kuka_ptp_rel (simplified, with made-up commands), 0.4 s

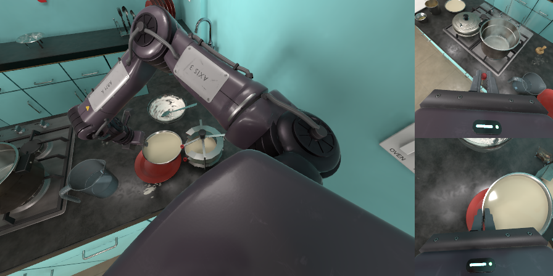R joints 104 11 -135 81 -67 8 37, 543 -189 964, 8 -35 -93, -86 -49 11, 4. L joints 131 75 -113 128 -73 -18 -34, 519 304 1215, 68 6 -73, 10 -100 0, 11. Torso joints 836. Base. Head -53 55. Camera 101 -56 1536, 34 -47 -82, -80 -60 0

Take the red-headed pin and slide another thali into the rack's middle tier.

R: PTP_REL {A1 -0.08, A2 7.76, A3 2.78, A4 8.17, A5 -2.36, A6 -6.19, A7 0.45}
R: GRIP(0.0)
L: PTP_REL {A1 -0.10, A2 0.10, A3 -0.08, A4 -0.18, A5 0.20, A6 -0.03, A7 -0.28}
L: GRIP(0.0)
